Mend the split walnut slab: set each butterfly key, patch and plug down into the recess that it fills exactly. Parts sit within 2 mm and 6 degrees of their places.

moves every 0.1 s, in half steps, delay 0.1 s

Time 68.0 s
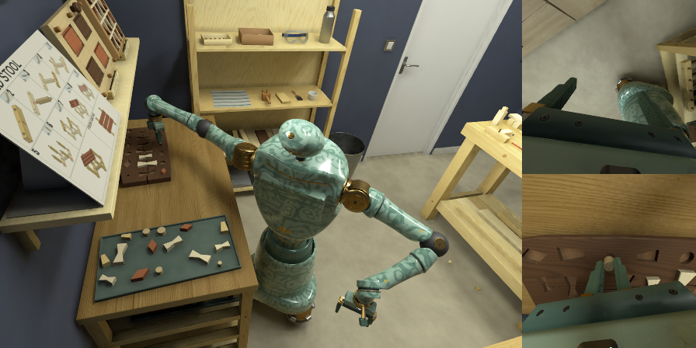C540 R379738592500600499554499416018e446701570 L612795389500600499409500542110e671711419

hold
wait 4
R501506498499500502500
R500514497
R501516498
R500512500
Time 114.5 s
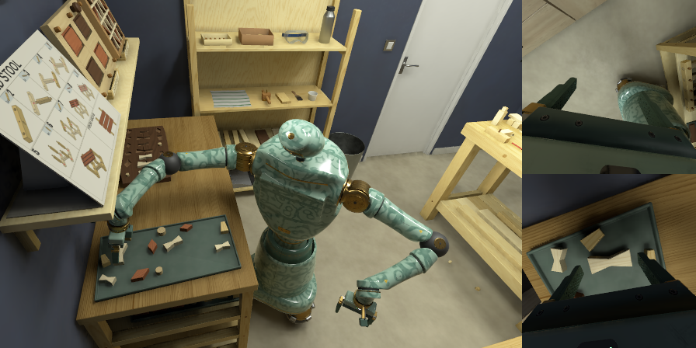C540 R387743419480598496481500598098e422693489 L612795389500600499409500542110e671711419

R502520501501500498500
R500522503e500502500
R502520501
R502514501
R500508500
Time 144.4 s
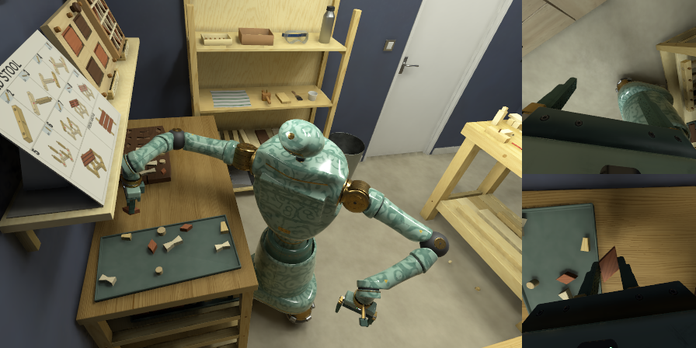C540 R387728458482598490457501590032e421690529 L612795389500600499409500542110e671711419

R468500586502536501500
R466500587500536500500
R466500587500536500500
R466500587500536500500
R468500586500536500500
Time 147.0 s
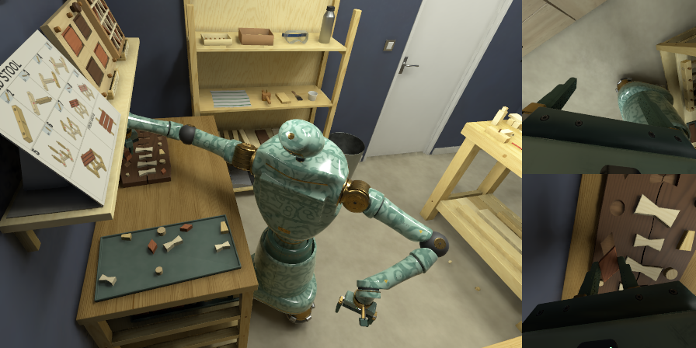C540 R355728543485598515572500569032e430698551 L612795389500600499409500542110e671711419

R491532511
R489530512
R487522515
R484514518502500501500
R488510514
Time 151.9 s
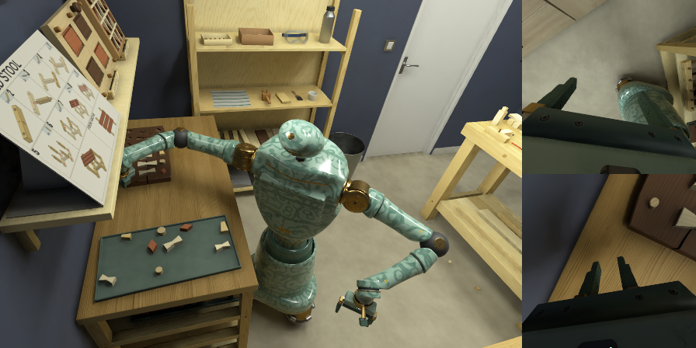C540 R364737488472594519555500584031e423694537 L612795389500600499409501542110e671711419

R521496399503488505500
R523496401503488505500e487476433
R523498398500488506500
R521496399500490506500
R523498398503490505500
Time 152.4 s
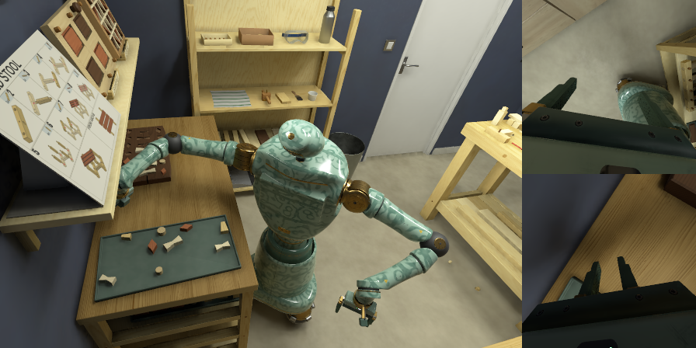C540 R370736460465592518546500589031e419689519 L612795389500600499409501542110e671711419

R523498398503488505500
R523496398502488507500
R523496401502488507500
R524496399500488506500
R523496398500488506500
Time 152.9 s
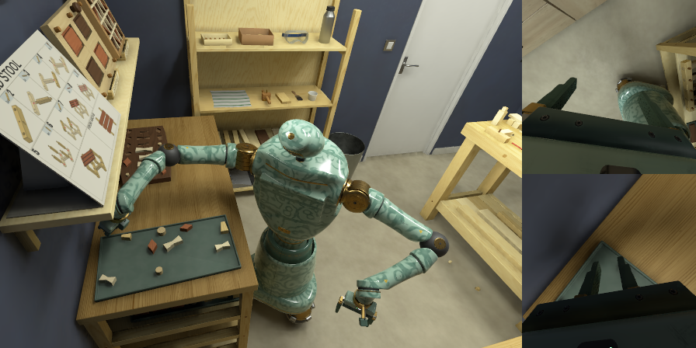C540 R376736432458589517536499593031e421686494 L612795389500600499409501542110e671711419

R521498399502490507500
R521496399501490508500
R523496398501488508500
R520502406501488508500
R517510419500488506500
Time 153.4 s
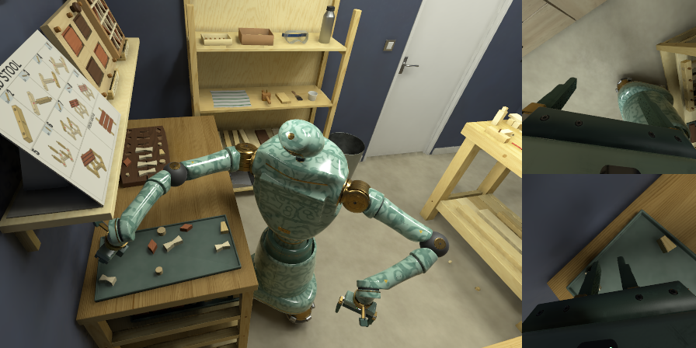C540 R383736404452586514526499596031e432688467 L612795389500600499409501542110e671711419

R511518441500488506500
R506524466501488508500
R500520484499492507500
R497512495499494504500
R498506499
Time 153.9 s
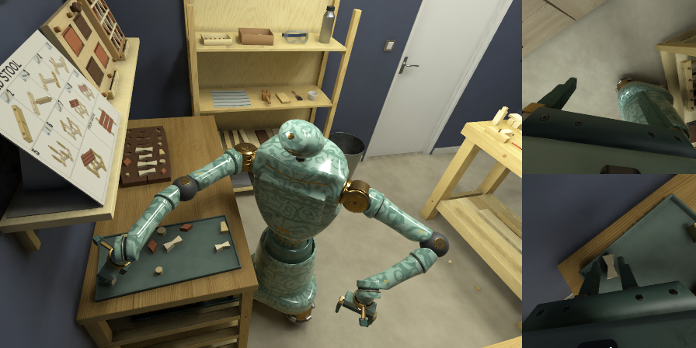C540 R385742392446584510518500598031e444693454 L612795389500600499409501542110e671711419

hold
hold
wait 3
R500508503
R500520503
R499524502
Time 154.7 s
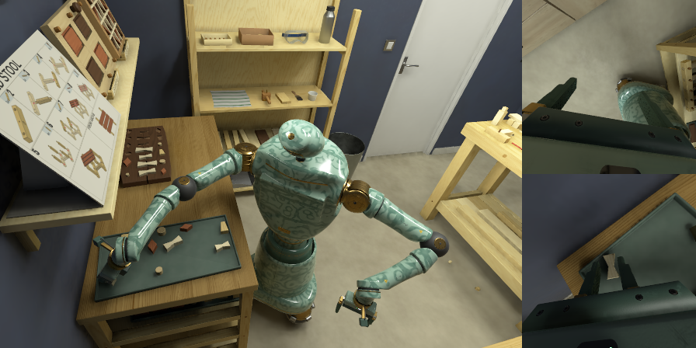C540 R385743392446583509516500599031e443693454 L612795389500600499409500542110e671711419

R500520500
R500512500
R500506500
hold
hold
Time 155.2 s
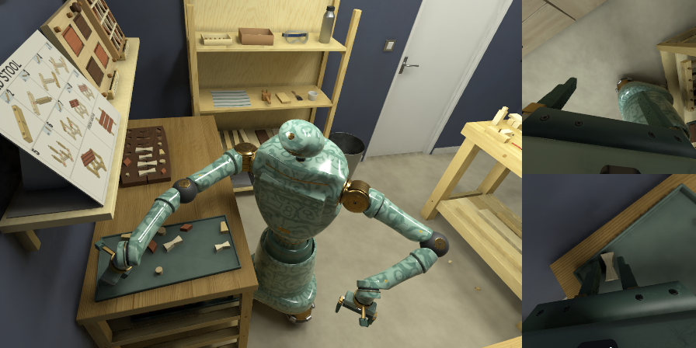C540 R385748392446583509517500599031e443696454 L612795389500600499409500542110e671711419

R502500501500500500469
hold
hold
hold
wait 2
R499484502
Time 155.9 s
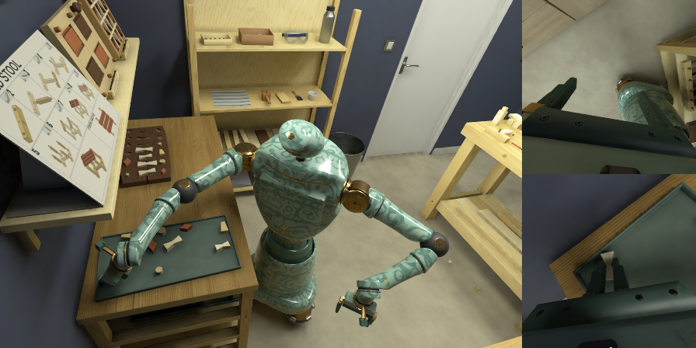C540 R385748392446583509517500599014e443696454 L612795389500600499409500542110e671711419

R499466502
R502448501e500468503
R502440501
R500444503
R502456501
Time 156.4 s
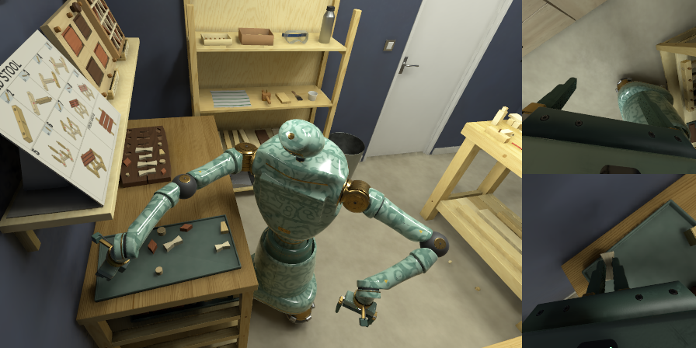C540 R385737392446583509516500599014e443690454 L612795389500600499409500542110e671711419

R502472501
R502484501
hold
hold
hold
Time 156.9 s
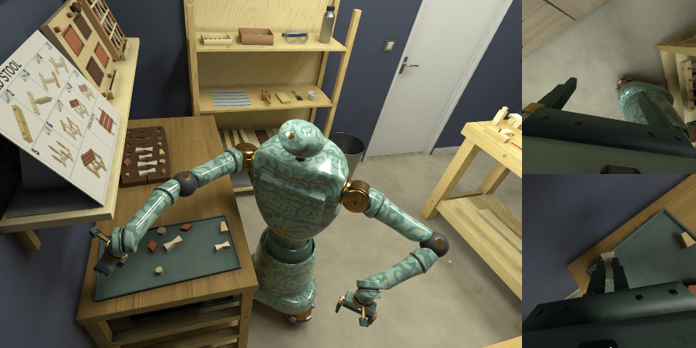C540 R385732392446583509516500599014e444687454 L612795389500600499409500542110e671711419

B498499500
B494495500
B487490500
B480484500
B474479500
B469475500
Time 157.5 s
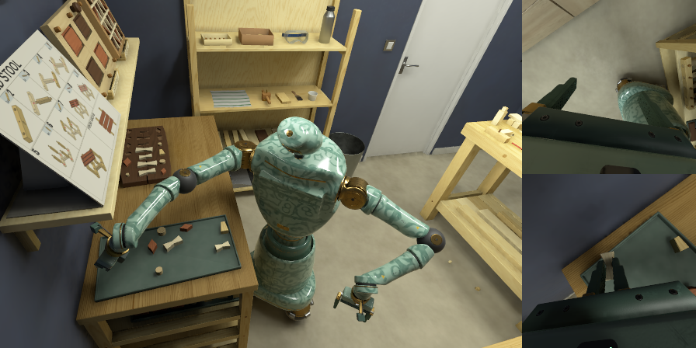C540 R384732399446583509517500599014e442687460 L611795395500600500409500542110e670711425

B464472500
B459469501
B455466501
B454464500
B452463500
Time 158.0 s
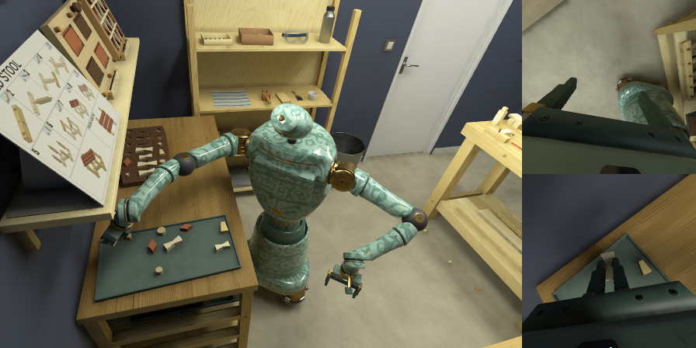C540 R378732424446583509516500599014e437687486 L606795421500600499409500542110e664711451

B452462500
B453463500
B455465501
B457467501
B460469500
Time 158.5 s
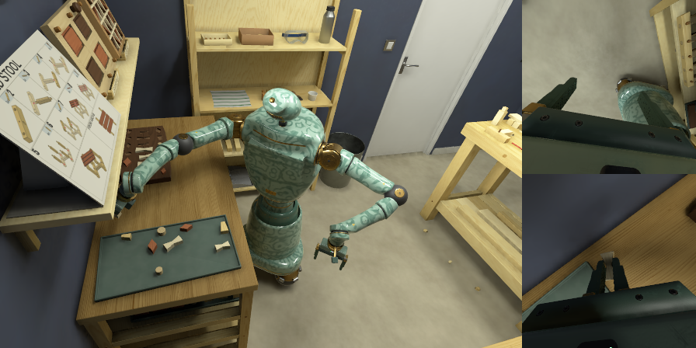C540 R371732456446583509516500599014e429687518 L598795453500600499409501542110e657711483

B465472500
B470477500
B476481500
B483486500
B489491501
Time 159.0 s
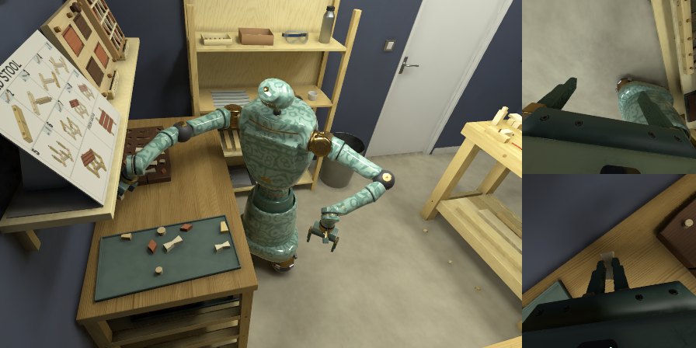C540 R366732479446583509516500599014e424687540 L593795476500600499409501542110e652711506

hold
hold
hold
hold
hold
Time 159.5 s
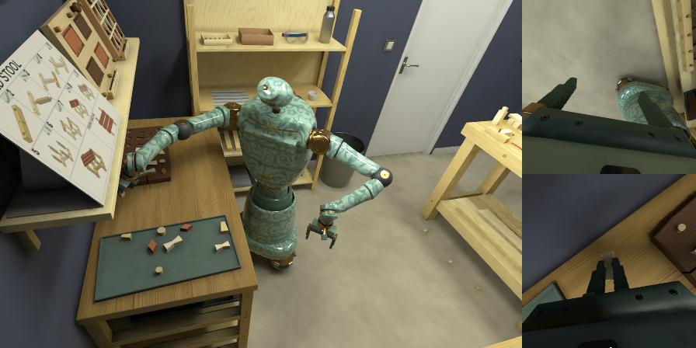C540 R365732481446583509516500599014e424687544 L593795479500600499409500542110e651711510

hold
hold
R499486510500496500500
R497474524500490500500
R496476547500488500500
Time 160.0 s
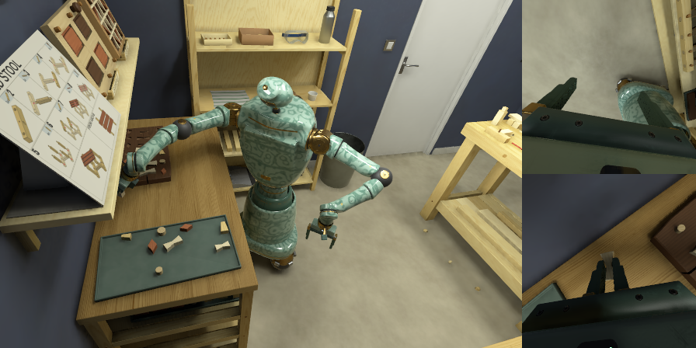C540 R365731482445583508515500599014e422687545 L593795479500600499409500542110e651711510

R495484570500488500500
R493494590501490498500
R493498603500490497500
R493500608500488497500
R492500610501488498500
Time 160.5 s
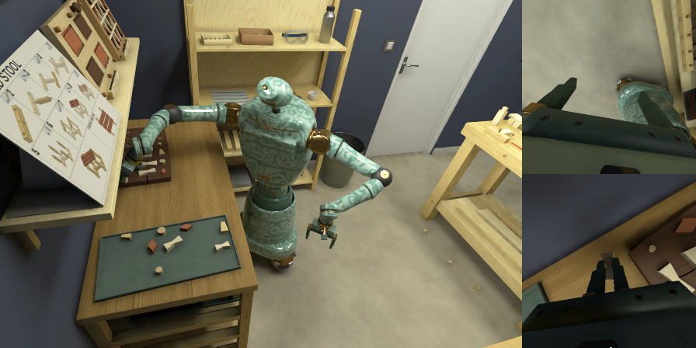C540 R364727501444583502503500600014e404683573 L593795479500600499409500542110e651711510

R493502608501490498500e478506616
R492502607501490498500
R493502608501490498500
R492502607501490498500
R492500607500490500500
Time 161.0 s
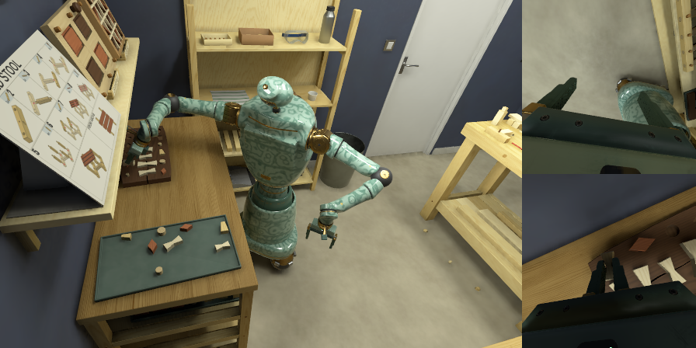C540 R362727531445583495492501600014e399687606 L593795479500600499409500542110e651711510

R492500607502488501500
R492500610503488500500
R491502608501490498500
R492502607500490500500e547542592
R493500605500488500500e554550584
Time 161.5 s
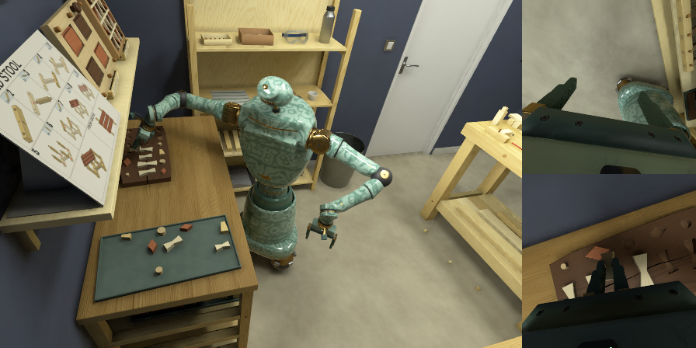C540 R359727560445583490482500598014e406696635 L593795479500600499409500542110e651711510

R492500607500488500500e559548578
R493500605500490500500e560546565
R493500608501490498500e561544558
R493502605501490498500e560542550
R493502605500488500500e560540541
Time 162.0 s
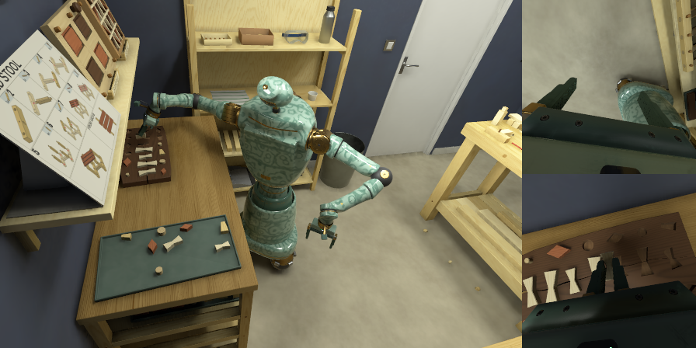C540 R357726590446583483471500596014e422709655 L593795479500600499409500542110e651711510

R492500604500488500500e555542532
R493500600502490501500e544532522
R495502585502490501500e532528512
R496500565500488500500
R498500548500490500500
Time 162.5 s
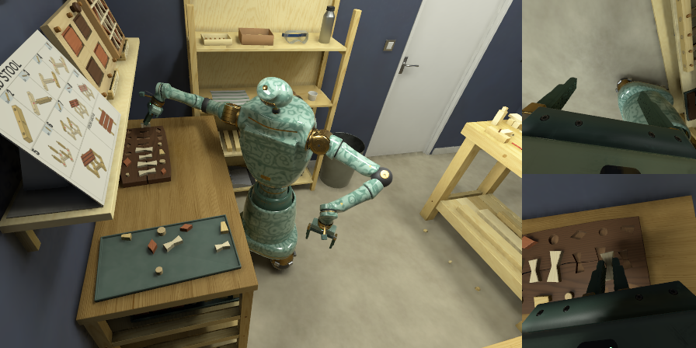C540 R355727616448582478461500592014e435719663 L593795479500600499409500542110e651711509

R498500530500492500500
R498500514500494500500
R499498507
hold
hold
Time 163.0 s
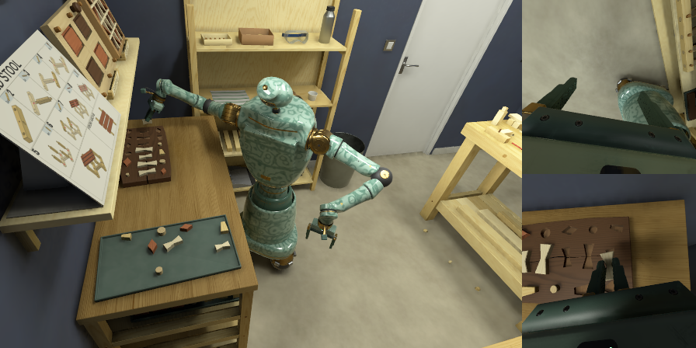C540 R355727624450582474454500589014e438721664 L593795479500600499409500542110e651711510

hold
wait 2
R497514497
R491528495
R488532495e499518492
R487530494502500501500e496518489
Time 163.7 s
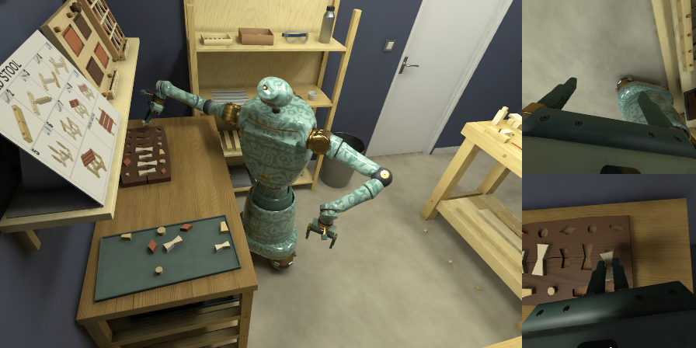C540 R354730623450583474454500589014e438722663 L593795479500600499409500542110e651711510

R484524491e489510488
R479516490e486506488
R485512493500502500500
R493508496
R498504499
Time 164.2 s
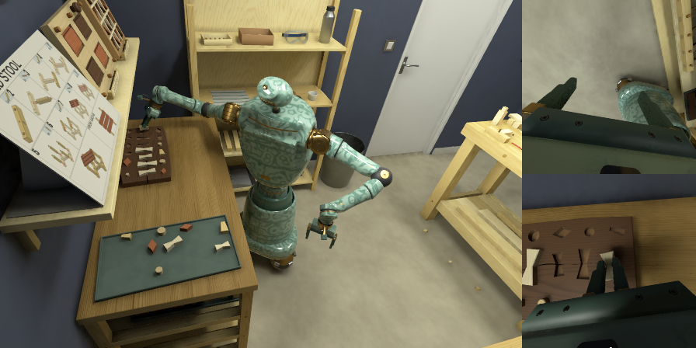C540 R349736621450583475455500589014e436725661 L593795479500600499409500542110e651711510

R500502500
hold
hold
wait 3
R502506501
R500512503501498498500
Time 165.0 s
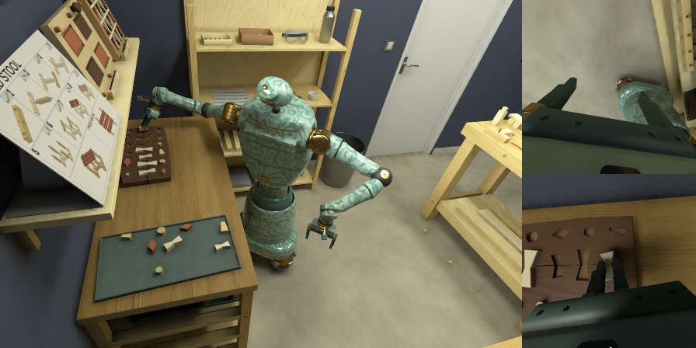C540 R349737621449583475455500589014e436725660 L593795479500600499409500542110e651711510

R500514503
R500512500500500500500
R502510501
R502510501
R500512500
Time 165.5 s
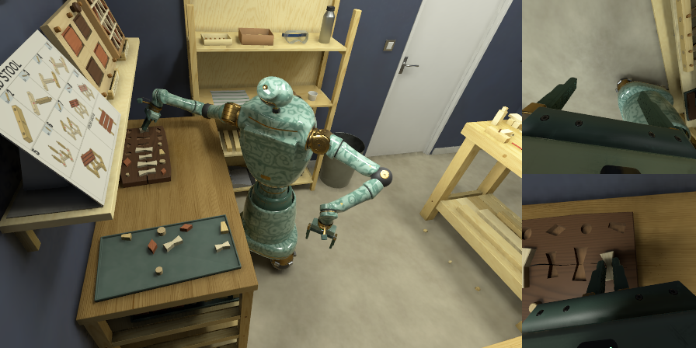C540 R349740621450583475455499589014e437726661 L593795479500600499409500542110e651711510

R500516500e502514494
R500522500
R497520500
R500514500
hold
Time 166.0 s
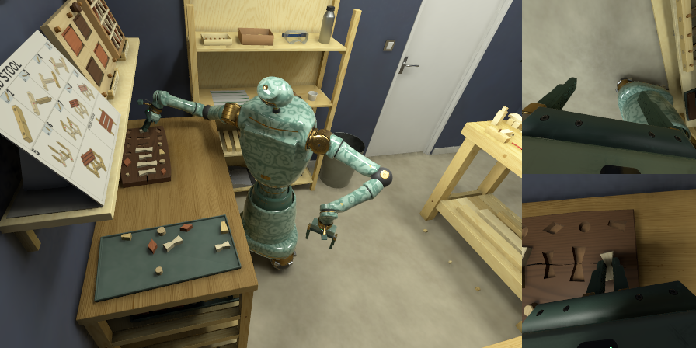C540 R349742621449582475455499589014e437729660 L593795479500600499409500542110e651711510

hold
R498514499
R497516500
R496518499
hold
R498514499
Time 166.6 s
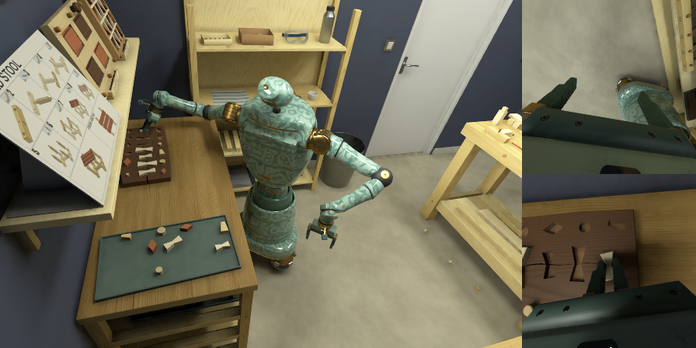C540 R349742621449582475455499589014e437728660 L593795479500600499409500542110e651711510

R498512499
R498510499
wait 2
R500506500
R500502500500500497510
R500500500500500497509
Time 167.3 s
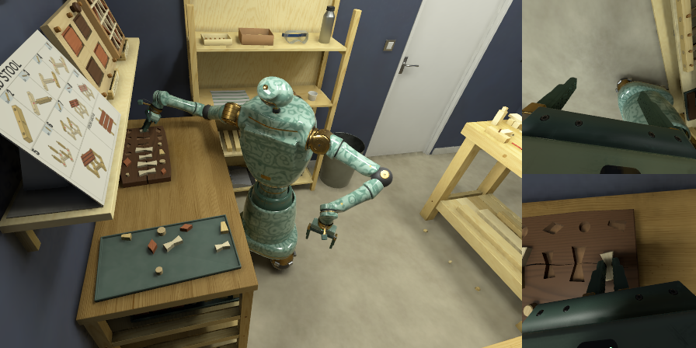C540 R349742621449583475455499589014e437728660 L593795479500600499409500542110e651711510

hold
hold
hold
hold
R500490500
R502480501501500498500
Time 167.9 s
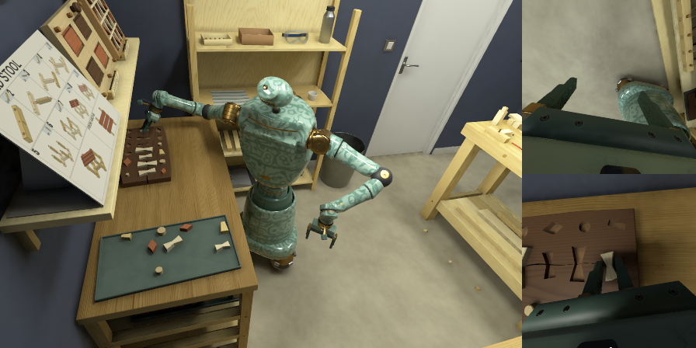C540 R349742621450583475455500589023e437728660 L593795479500600499409501542110e651711510

R502486501506500490500
R500496500511500478500e464456495
R501502498514500472500
R503502500514500472500
R503500503514500472500
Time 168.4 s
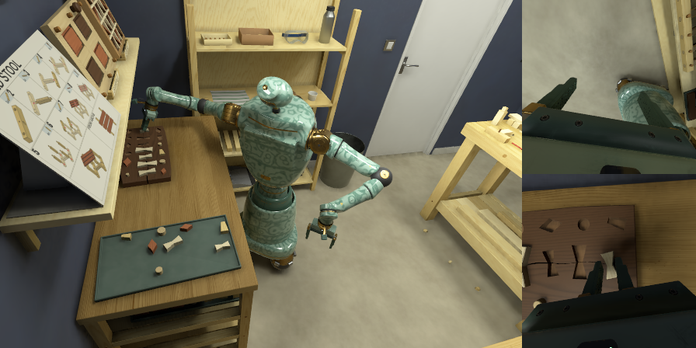C540 R349740621465592482455500589023e430718660 L592795479500600499409500542110e651711510

R503500503514500472500
R502500501514500472500
R502500501515500473500
R503498500515500473500
R503498500514500475500
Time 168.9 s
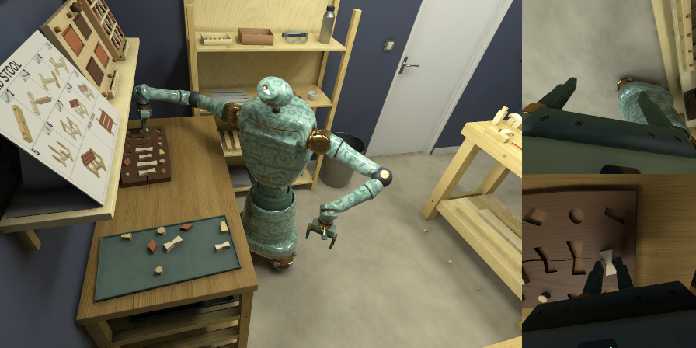C540 R350740621491599495454500589023e420705654 L593795479500600499409500542110e651711510

R502498501509500484500
hold
hold
R500500500499500502477
hold
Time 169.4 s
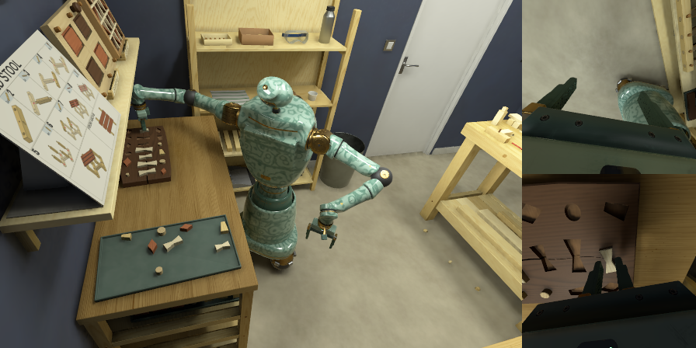C540 R350740621500600500455500589023e415700649 L593795479500600499409500542110e651711510

R500500500500500500500
hold
hold
R502504501
R502510501
R500514503
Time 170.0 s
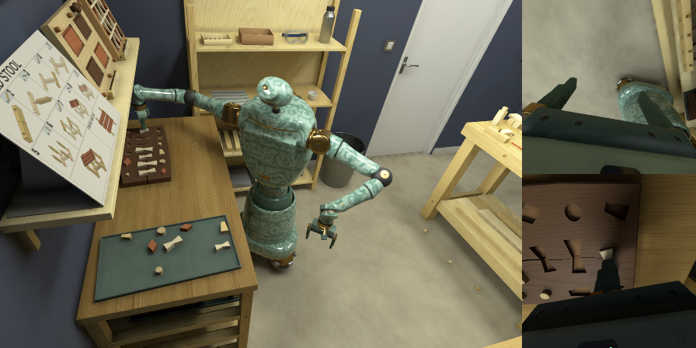C540 R350741621500600500455500589000e415701649 L593795479500600499409500542110e651711510

R500516500
R500520500e502512501
R500528500
hold
hold
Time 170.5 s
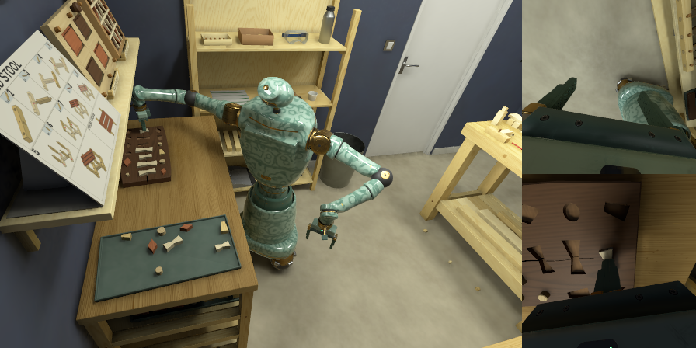C540 R350742621499600500455500589000e415702649 L593795479500600499409500542110e651711509

R499516502
R499508502
R500506500
R500504500
hold
hold
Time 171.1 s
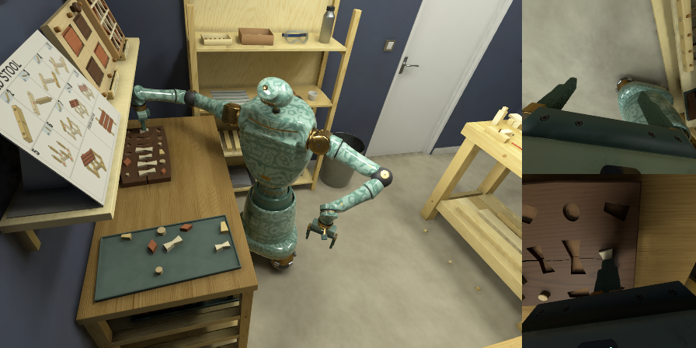C540 R350742621500600500455500589000e415701649 L593795479500600499409500542110e652711509

R501488498
R505474491
R518472468499498502500
R531480443499494502540
R543490420499494502500e500500500
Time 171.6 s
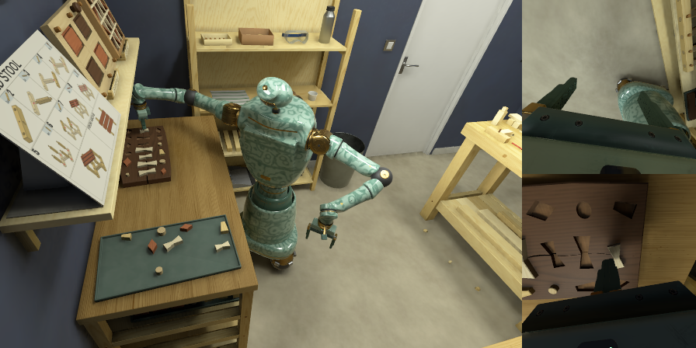C540 R353737617499600500453500589000e415700649 L593795479500600499409501542110e651711509

R549496407499494502500
R551498404497492503500
R553498403499492502500
R553498403497494500500
R553500403496494502500
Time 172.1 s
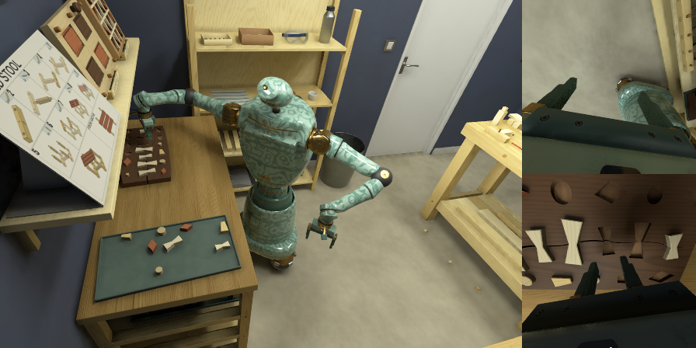C540 R366736591497600499448499585040e413698647 L593795479500600499409501542110e651711510

R553498403497494503500
R553498403499494502500
R553498403497492500500
R553498403496492502500
R551498404497494503500
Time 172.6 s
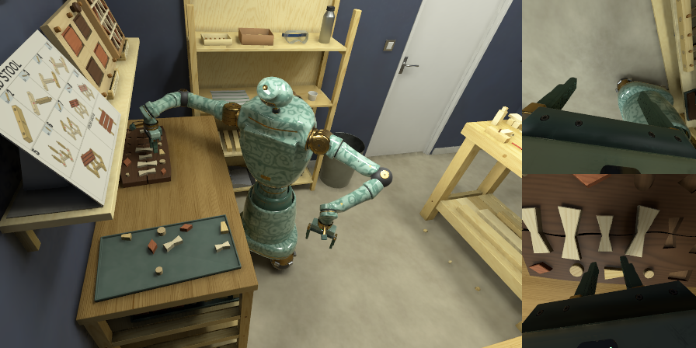C540 R381736565495600497442500582040e406695636 L593795479500600499409501542110e651711510

R553498403497494503500
R551500404496494502500e473486424
R553500403496492502500e480480419
R550496406497492503500e485482413
R551498404499494502500
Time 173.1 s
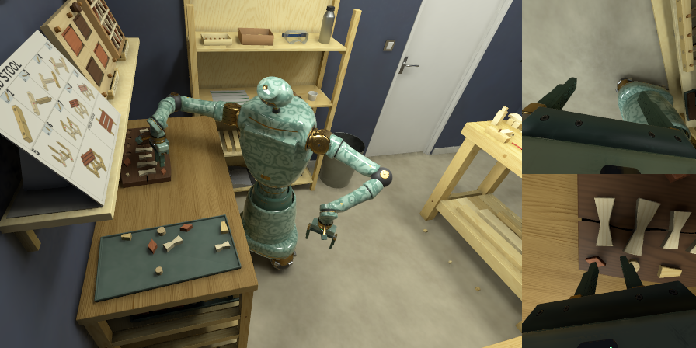C540 R395737538493600495437500578040e400691615 L593795479500600499409501542110e651711510

R551498404496494502500
R551498404496492502500
R553498403496492502500
R553498403497494503500
R550498406497494503500
